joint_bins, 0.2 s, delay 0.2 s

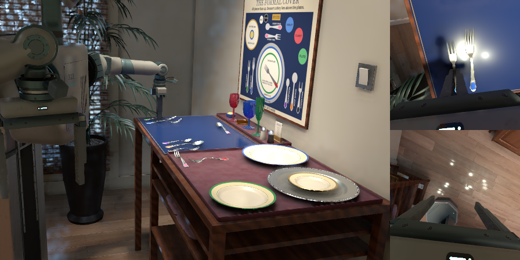R joints 109 105 -80 130 -74 115 -102, 274 -549 222, 0 0 -100, -77 -64 0, 128. L joints 105 108 -108 69 87 -85 -14, 223 889 25, 0 0 -100, 40 -92 0, 7. Torso joints 655. Base. Camera 625 -1240 532, -9 96 -26, 99 11 4

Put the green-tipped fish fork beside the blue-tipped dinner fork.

128 128 128 128 128 128 128 255 128 128 128 128 128 128 128 0 128 128 128 128
